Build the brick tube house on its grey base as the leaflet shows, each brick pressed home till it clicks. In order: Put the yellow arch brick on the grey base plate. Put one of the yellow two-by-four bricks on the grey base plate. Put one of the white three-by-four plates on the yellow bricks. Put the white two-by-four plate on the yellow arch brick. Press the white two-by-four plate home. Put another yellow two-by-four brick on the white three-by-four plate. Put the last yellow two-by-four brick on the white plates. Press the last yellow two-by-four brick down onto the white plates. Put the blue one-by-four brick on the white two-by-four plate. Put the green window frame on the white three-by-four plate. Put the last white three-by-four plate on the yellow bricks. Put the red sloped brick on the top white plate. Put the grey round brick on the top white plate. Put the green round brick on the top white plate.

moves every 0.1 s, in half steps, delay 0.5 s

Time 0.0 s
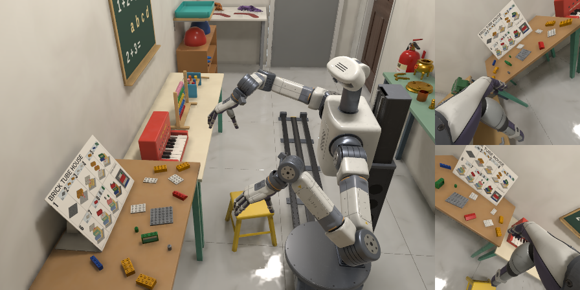C534 R503701582500600500401500511096t515488623i521606624m504606625r487607622l472604602e555679654 L527716466500600500599500489096t515512623i521394624m504394625r487393622l472396602e604719426

hold
B500501497
B500504491
B500508482
B500513472
B499517462
B498521454
B498524447
B497528440
B494531433
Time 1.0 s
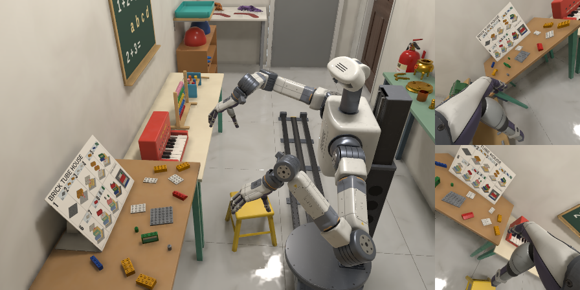C534 R503701585500600500401500515096t515488623i521606624m504606625r487607622l472604602e558679655 L524716468500600500599500485096t515512623i521394624m504394625r487393622l472396602e600719425

B492534428
B490536423
B488536421
B485537419
B482537417
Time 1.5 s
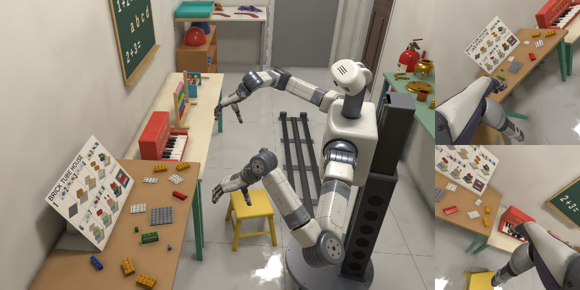C534 R510701598500600500406500534096t515488623i521606624m504606625r487607622l472604602e575679656 L507716480500600500594500466096t515512623i521394624m504394625r487393622l472396602e576719423

B480536416
B478534418
B477532421
B477528425
B477524429
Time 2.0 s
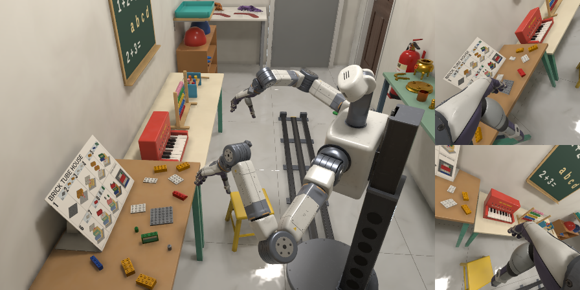C534 R529701613500600500419500559096t515488623i521606624m504606625r487607622l472604602e607679651 L492716501500600500580500441096t515512623i521394624m504394625r487393622l472396602e542718426

B478521434
B479518440
B481515448
B484512456
B487508465
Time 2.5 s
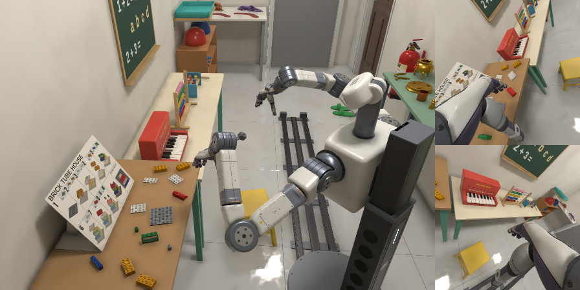C534 R557701621500600500440500580096t515488623i521606624m504606625r487607622l472604602e643679633 L489716523500600500560500420096t515512623i521394624m504394625r487393622l472396602e514718438

B491506474
B494504484
B497501493
hold
hold
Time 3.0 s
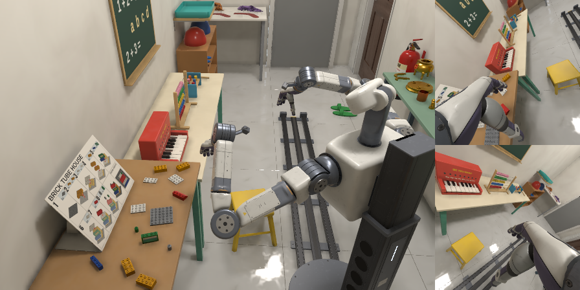C534 R581701621500600500457500590096t515488623i521606624m504606625r487607622l472604602e668679615 L495716539500600500543500410096t515512623i521394624m504394625r487393622l472396602e501718452

hold
hold
hold
hold
Li501500500r500507501l500501500
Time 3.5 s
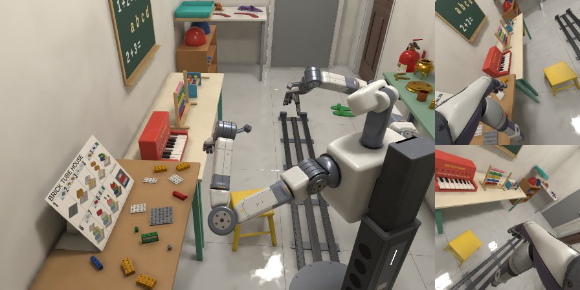C534 R586701621500600500461500592096t515488623i521606624m504606625r487607622l472604602e674679610 L497716542500600500539500408096t515512623i521394624m504394625r487393622l472396602e499719456

Li502500500m501500500r500533498l502518507
Lm502500500r502561474l505549500
Li502500500r502553453l507561474
Lr504527453l505541452
Ll503514463
Lr500501492l500500483
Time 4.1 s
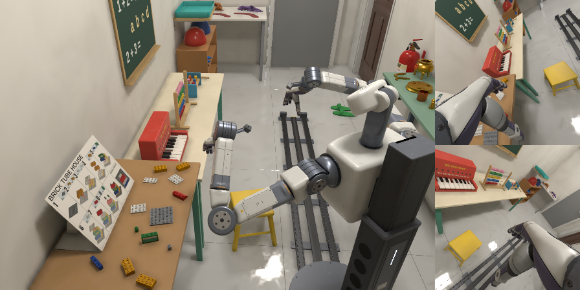C534 R586701621500600500461500592096t515488623i521606624m504606625r487607622l472604602e674679610 L497716542500600500539500408096t515512623i521394624m504394625r488395622l472396602e499719456

Lr500500498
R500504500 L500504500r500500498l500499497
R500516500e500516500 L500516500r500500498e500516500
R500534500e500534500 L500534500r500500498e500532500
R500546500e500544500 L500546500e500544500
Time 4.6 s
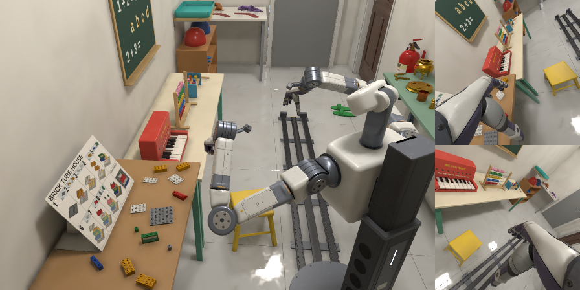C534 R586701621500600500461500592096t515488623i521606624m504606625r487607622l472604602e674679610 L497716542500600500539500408096t515512623i524395624m506394625r490460571l479462565e499719456

R499546501e500546500 L500546500r500499499e500546500
R500538500e500542500 L500538500e499540501
R500524500e500526500 L500522500r500500499e497524503
Le499508501
hold
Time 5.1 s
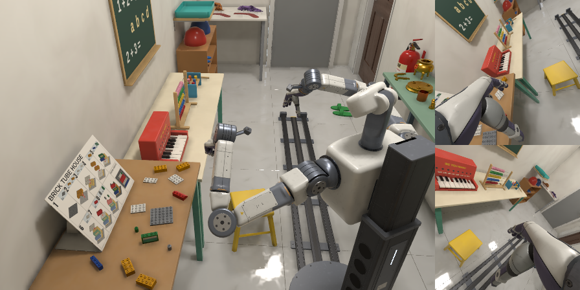C534 R586705621500600500461500592096t515488623i521606624m504606625r487607622l472604602e674682610 L497719542500600500539500408096t515512623i524395624m506394625r490460567l478461560e499722455

hold
hold
hold
L490504487t500489501i500514501m500512500
L477508472499500501500
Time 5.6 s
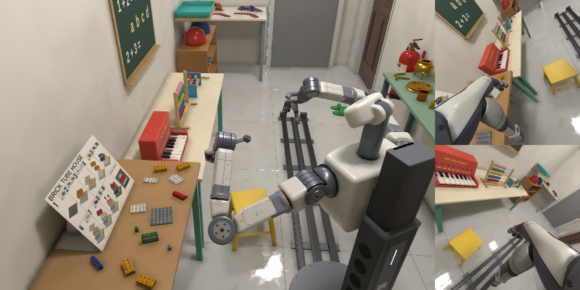C534 R586713621500600500461500592096t515488623i521606624m504606625r487607622l472604602e674690610 L497727542500600500539500408096t515512623i524395624m506394625r490460566l478461560e499730456

L458512454499498501500t500493501i500505500m500511500
L444516440499496504500t500495500i500502500e528546480
L434520427t500495501i500502500m500501500e532538464
L429520420497498503500t500488501i499507500m500503500r500500498l501500498e532524456
L427520418496498504500t500497500i500501500r500499500l501500500e531524463
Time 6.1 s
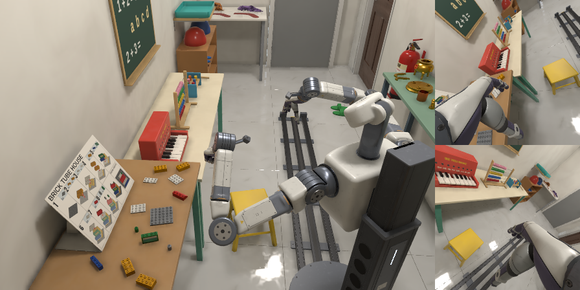C534 R586713621500600500461500592096t515488623i521606624m504606625r487607622l472604602e674690610 L496728540500600500539500408088t515506624i524404626m506401625r490460566l478461560e500732456

R500498500 L427520418497496506500t500491500i500504501m500507500r500499498l500500498e529516464
L428520419497496506500t500505499i500498500m500499500r500500501l500500501e526512464
L428520419497496506500t500505499e521510473
L429520420e515510484
L427520418496498504500
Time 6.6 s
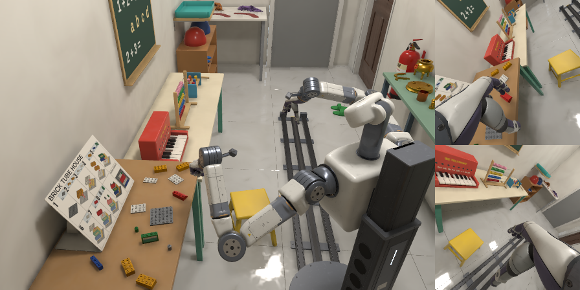C534 R586713621500600500461500592096t515488623i521606624m504606625r487607622l472604602e674690610 L480732523498600499541500409069t515494625i523411626m506409625r490460565l479461559e507742449

L427520418496496504500i500499500
L427520420497496506500
L427522420497496506500
L428520422497498506500
L428520419497498506500
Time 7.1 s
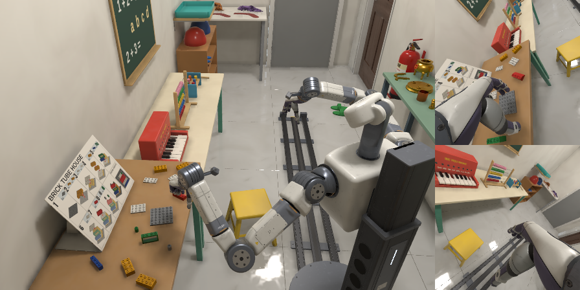C534 R586712621500600500461500592096t515488623i521606624m504606625r487607622l472604602e674690610 L460737502494600497543500410073t515497624i524409626m506409625r490460566l479461560e513746442

L427520418497496506500
L427520420
L427520420496496504500
L427518420497496506500
L428520419497496506500
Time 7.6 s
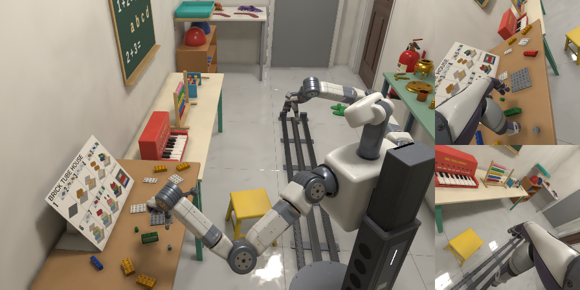C534 R586712621500600500461500592096t515488623i521606624m504606625r487607622l472604602e674690610 L441743480490599495546500411074t515497624i524409626m506409625r490460566l479461560e514746440

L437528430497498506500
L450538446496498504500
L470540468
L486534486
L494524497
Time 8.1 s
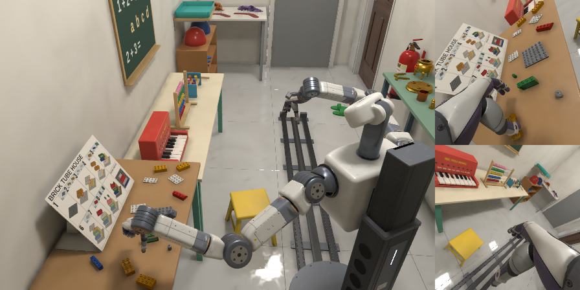C534 R586712621500600500461500592096t515488623i521606624m504606625r487607622l472604602e674690610 L422748459487599493549500413074t515497624i524409626m506409625r490460566l479461560e509738441

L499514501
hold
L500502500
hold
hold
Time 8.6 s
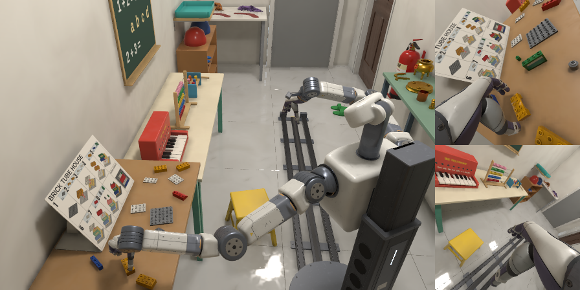C534 R586712621500600500461500592096t515488623i521606624m504606625r487607622l472604602e674690610 L413757449486599491549500413074t515497624i524409626m506409625r490460566l479461560e505730442

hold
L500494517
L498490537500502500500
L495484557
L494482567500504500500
